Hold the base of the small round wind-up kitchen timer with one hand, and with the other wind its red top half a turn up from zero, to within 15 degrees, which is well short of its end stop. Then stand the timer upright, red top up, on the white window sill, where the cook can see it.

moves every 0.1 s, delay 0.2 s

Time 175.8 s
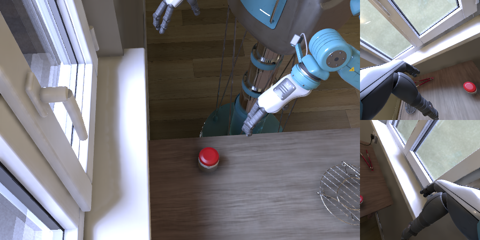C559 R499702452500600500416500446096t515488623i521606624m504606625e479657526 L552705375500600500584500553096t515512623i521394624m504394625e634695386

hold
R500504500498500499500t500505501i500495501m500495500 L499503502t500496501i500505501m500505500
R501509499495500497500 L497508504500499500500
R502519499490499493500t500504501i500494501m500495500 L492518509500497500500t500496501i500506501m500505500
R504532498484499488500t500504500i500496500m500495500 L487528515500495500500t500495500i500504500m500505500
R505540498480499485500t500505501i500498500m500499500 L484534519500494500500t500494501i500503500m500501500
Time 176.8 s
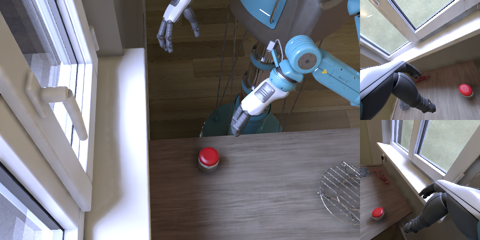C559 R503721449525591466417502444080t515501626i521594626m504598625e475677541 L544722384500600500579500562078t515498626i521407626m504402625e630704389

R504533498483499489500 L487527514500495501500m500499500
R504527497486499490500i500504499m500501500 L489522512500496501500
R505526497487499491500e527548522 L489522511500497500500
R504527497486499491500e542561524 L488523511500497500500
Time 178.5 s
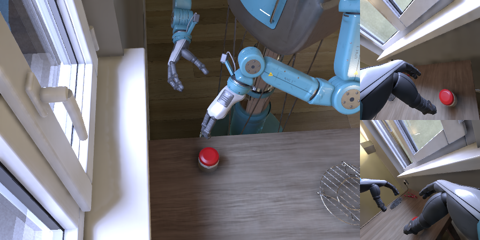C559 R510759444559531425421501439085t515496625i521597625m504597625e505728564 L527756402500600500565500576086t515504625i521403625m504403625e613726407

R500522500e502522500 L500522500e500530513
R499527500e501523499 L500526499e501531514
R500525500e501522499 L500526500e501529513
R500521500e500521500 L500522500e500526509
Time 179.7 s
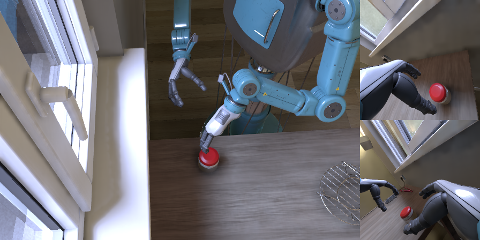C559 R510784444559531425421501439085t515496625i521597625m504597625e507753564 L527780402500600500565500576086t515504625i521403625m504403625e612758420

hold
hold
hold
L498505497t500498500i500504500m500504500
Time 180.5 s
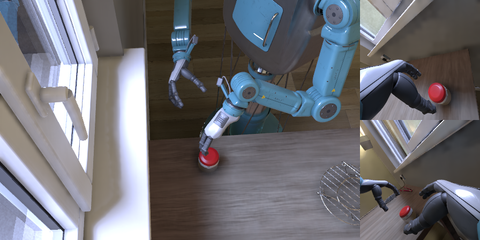C559 R510785444559531425421501439085t515496625i521597625m504597625e507756565 L526783400500600500565500576081t515502625i521406625m504406625e610762422

L498532496i500499500
L499532498499501500500t500501499
L499531499
L500526500
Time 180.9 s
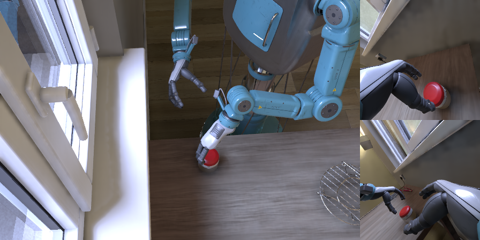C559 R510785444559531425421501439085t515496625i521597625m504597625e507756565 L524796397500600500567500575077t515499624i521407626m504407625e612762423

L500520501
L500514501
L500508500
L500504500
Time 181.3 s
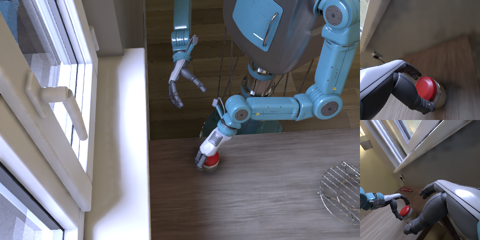C559 R510785444559531425421501439085t515496625i521597625m504597625e507756565 L524807397500600500567500574078t515499624i521407625m504407625e613763426

hold
hold
hold
Lt500493500i500505500m500505500
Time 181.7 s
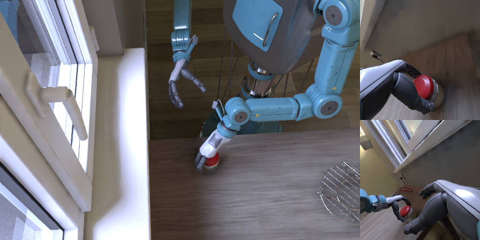C559 R510785444559531425421501439085t515496625i521597625m504597625e507756565 L524809397500600499567501574078t515499624i521407625m504407625e613764426

hold
Lt500499500i500505500m500505500
Li500505500m500505500
Li500505500m500505500
Li500499500m500505500
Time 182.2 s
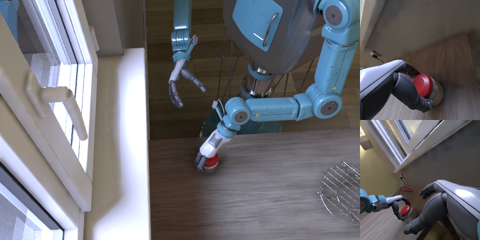C559 R510785444559531425421501439085t515496625i521597625m504597625e507756565 L524809397500600499567501574068t515495624i521412625m504413625e613764426

Lm500505500
Lt500495501i500502500m500501500
Lt500487501i500508500m500502500
Lt500481500i500512500m500504499
Lt500481499i500511499m500506499
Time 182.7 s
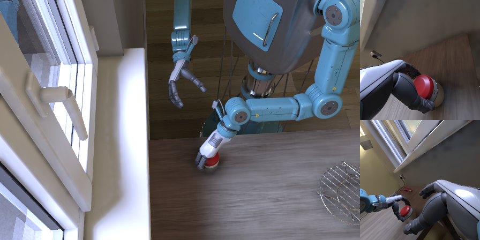C559 R510785444559531425421501439085t515496625i521597625m504597625e507756565 L524809397500600499567501574066t515497624i521414625m504417626e613763426

hold
Lt501482499i499511499
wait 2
R497501501i500499500 L500494500
R494503502499501500500t500505501i500495501m500498500 L500486500
R490506502t500501500i500498500 L498474502500499500500
R487510500498502498500t500503500i500497500 L497463507500496500500e492499496
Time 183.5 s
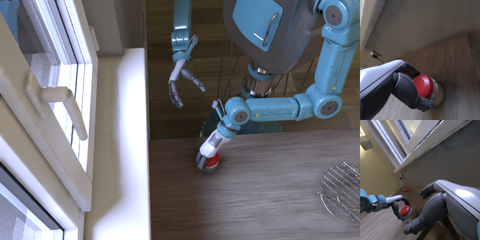C559 R510785444559531425421501439085t515496625i521597625m504597625e507755565 L524809397500600500567500574063t515494625i521416625m504416625e613763426

R488515492495504496500t500510501i500493501m500496500 L494457515500490500500
R494519482492506495500t500499500i500500501m500499500 L491459522501483500500
R505519469490508494500t500497499i500503500e524517462 L490472524501476500500e464502518
R516518459490508494500i500504499 L491487522500473499500e466500516
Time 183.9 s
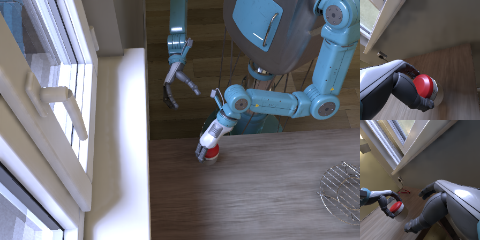C559 R505789443557526422419501442076t515502625i521592626m504594625e503753562 L523794401500600499562501579063t515494625i521416625m504416625e609763426

R524515454493506496500m500501500 L494499515500476499500e474499515
R526510455 L497504508500483500500
R522506462 L499503503500491500500
R517505470500501500500 L500501501500497500500
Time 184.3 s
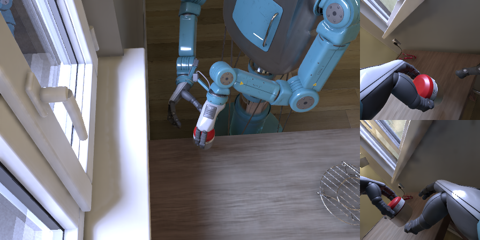C559 R510796426550510414414500450080t515499624i521594626m504594625e514759542 L519787409500600500530500595063t515494625i521416625m504416625e596764434

R512503480 L500500500500499500500
R507501488
R503501495
hold
